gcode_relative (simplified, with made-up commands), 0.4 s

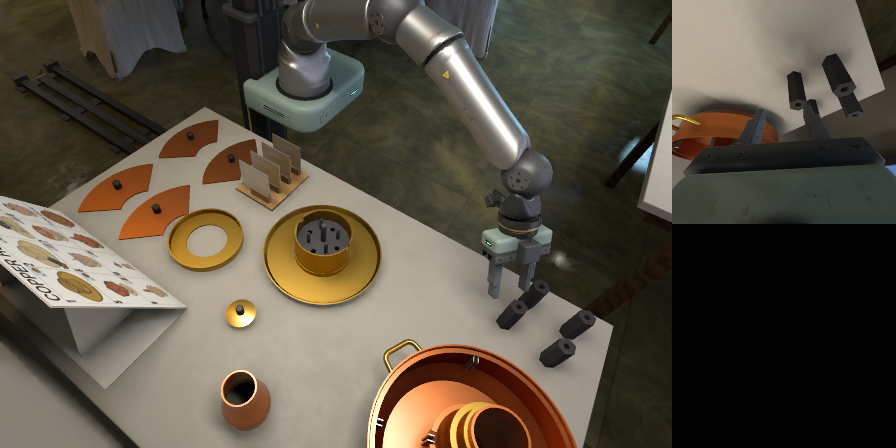R 756 -303 814, 35 -30 -88, 65 76 0, 54. Base. Camera 660 -803 1456, -31 53 -79, 82 57 6

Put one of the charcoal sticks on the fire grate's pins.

G91 G1 X25.5 Y6.2 Z-8.8 A-1.1 B-0.9 C2.1 S54.5
